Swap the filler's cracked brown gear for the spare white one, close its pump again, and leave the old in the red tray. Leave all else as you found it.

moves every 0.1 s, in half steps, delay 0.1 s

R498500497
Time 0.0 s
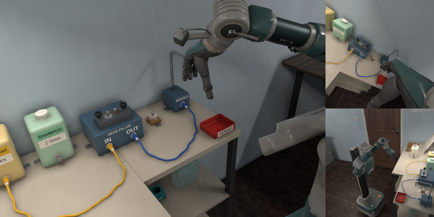C532 R516588413500600499459500591096t515488623i521606624m504606625r487607622l472604602e604571398

hold
Ri501500500r500489501l500498501
R500498497i502500500m501500500r500458494l502476507
Rm502500500r502436467l506446496
Rm502500500r503447447l507438468
Ri501500500r502475452l504460454
Rl502486464
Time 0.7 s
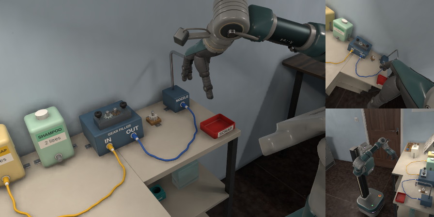C532 R516588413500600499459500591096t515488623i523606624m506606625r489544593l477552599e604571398

Rr500500493
Rr500500498l501500497
R498496497l501500498
R498484497r500500499l501500498e500486500
R499470496e501470502
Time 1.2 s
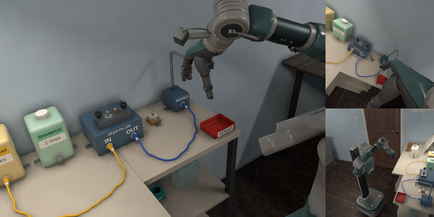C532 R516588413500600499459500591096t515488623i524605624m506606625r490540567l479538563e603571398

R499456496l500500498e501460502
R500448497e497456500
R499448498e497456500
R498454497l500501499e500458500
R498460497e501460502
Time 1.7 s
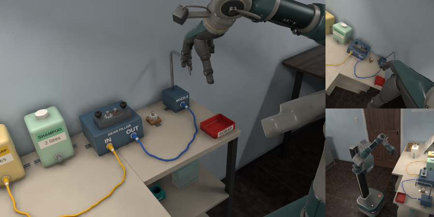C532 R516576413500600499459501591096t515488623i524605624m506606625r490540566l479538561e603560397

R499462498e501460502
R500458497e501460502
R500458497e501460502
R499458496e501460502
R498460497e501460502
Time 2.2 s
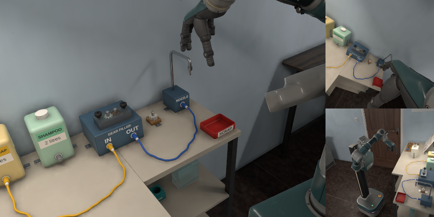C532 R516565413500600499459501591096t515488623i524605624m506606625r490540566l478539560e603549397

R498466497e502462503
R498478497e504470505
hold
hold
hold
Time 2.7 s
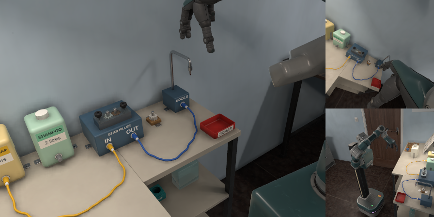C532 R516558413500600499459500591096t515488623i524605624m506606625r490540566l478539560e604541398

hold
hold
B502502502
B510509512
B522519526
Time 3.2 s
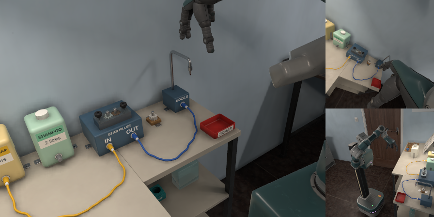C532 R515558413499600499458500591096t515488623i524605624m506606625r490540566l478539560e603541398

B533529538
B538533542
B535531539
B526523530
B513511516
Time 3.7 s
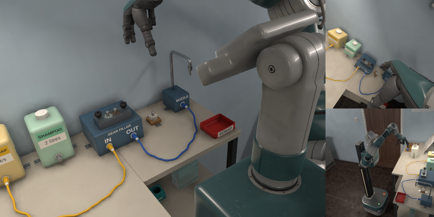C532 R479559415501600499446501584096t515488623i524605624m506606625r490540566l478539560e572541410

hold
R512496496
hold
hold
hold
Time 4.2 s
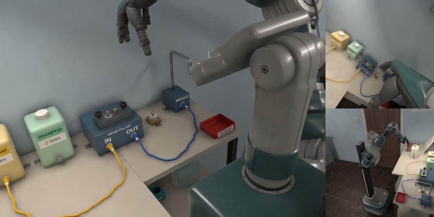C532 R479558414499600499445500584096t515488623i524605624m506606625r490540566l478539560e567541412

hold
hold
hold
hold
R496514511500504500500t500501500i500497501m500499500
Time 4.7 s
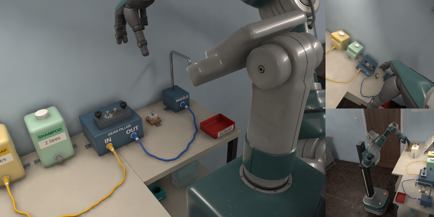C532 R477558414500600499445500584096t515488623i524605624m506606625r490540566l478539560e566541412

R489532526500508500500t500506501i500492501m500493500
R485550543500514500500t500511501m500489500
R480562554500516500500t500508501i500495500m500495500
R479570563502518499500t500505500i500497500m500495500
R477574567502520499500t500506501i500496500m500497500r500500499l500500499
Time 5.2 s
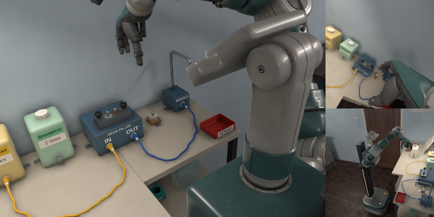C532 R474570425500600499454501589085t515498624i524597625m506598625r490540566l478539560e565545416

R477576567500522500500t500518501i500490501m500490500r500500497l501500498
R477578567501522502500t500504500i500499500m500499500r500501500l501500500e478526521
R478578568503520500500t500496499i500502500r500500501
R478574568503520500500l500500501
R478576568500522500500
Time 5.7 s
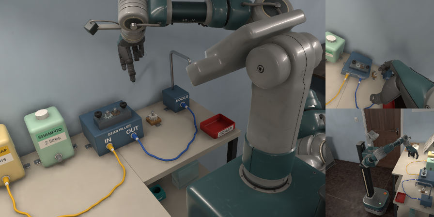C532 R468591444500600500472500596076t515503625i524594626m506594625r490540566l479539560e559552422

R478576568500522500500t500497500
R478576568503520500500
R479574565503520500500
R480568560502518499500
R482560556500516500500
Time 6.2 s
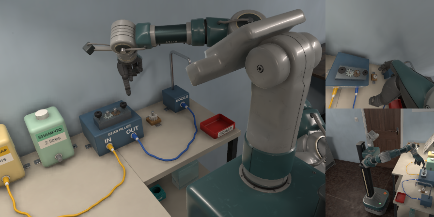C532 R462611463500600500491500600081t515498624i524595626m506595625r490540566l479539560e549562427

R486550545501514502500
R489538533503512500500
R493524520503508500500
R494516512
R498506504500502500500
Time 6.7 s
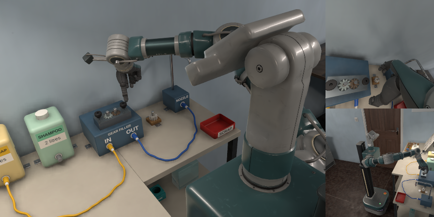C532 R459622473500600500502500600081t515498624i524595626m506595625r490540566l479539560e541570429

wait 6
R499498496
hold
hold
R488508494t500506500i500496500m500494500
R477518492t500511500i500490500m500489500
